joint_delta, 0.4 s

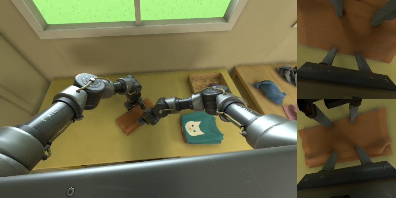R joints 52 12 -104 82 -30 -44 102, 471 1 823, 37 26 -89, 56 -83 0, 60. L joints 66 -8 -123 44 -54 -5 4, 553 56 821, 11 8 -99, -57 82 0, 60. Torso joints 923. Base. Head -6 57. Camera 118 -7 1605, 54 -5 -84, -10 -100 0

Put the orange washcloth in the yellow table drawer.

R500500499499502501499493 L499499499494501503497494 B500500500 E501500
